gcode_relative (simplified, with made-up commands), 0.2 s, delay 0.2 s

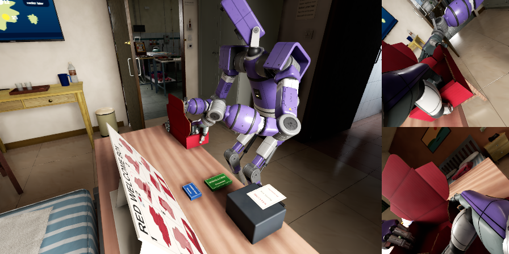R 513 -91 805, 0 97 -22, 100 0 1, 96, tips 15 -25 115, 21 119 116, 5 120 117, -13 120 113. L 498 91 790, 14 -5 -99, -8 99 -6, 13, tips 15 -32 124, 23 -60 125, 7 -58 125, -10 -43 54. Base. Camera 906 816 1254, -41 -81 -43, -89 46 -2

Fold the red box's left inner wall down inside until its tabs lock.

T2 G91 G1 X0.0 Y0.0 Z0.0 A0.0 B0.0 C0.0 S0.0
